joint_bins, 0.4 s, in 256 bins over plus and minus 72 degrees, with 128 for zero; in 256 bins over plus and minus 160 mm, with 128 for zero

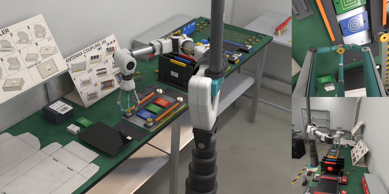R joints 76 47 -79 106 -102 92 121, 474 -147 50, 0 0 -100, -45 89 0, 21, tips 0 -16 199, 16 5 199, -13 11 198. Torso joints 338. Base. Camera -358 1534 1368, 33 -77 -55, -92 -40 0

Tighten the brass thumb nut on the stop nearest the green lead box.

125 128 132 128 127 131 181 8 128 128 128 126 133 128 126 125 128 128 128 128 128
